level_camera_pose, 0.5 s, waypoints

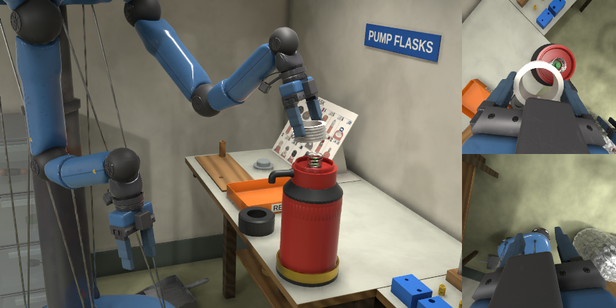R -202 620 1047, 14 99 -10, -57 0 -82, 60. L 205 366 1266, 31 92 -23, -61 1 -79, 85. Base. Camera 735, 1 33 94, 100 -2 0
R449655512514599490443500418060 L551591566531592477439501421085 B500500500

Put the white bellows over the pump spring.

R449655512514598490443500418060 L553594551519597483434500425079 B501499500
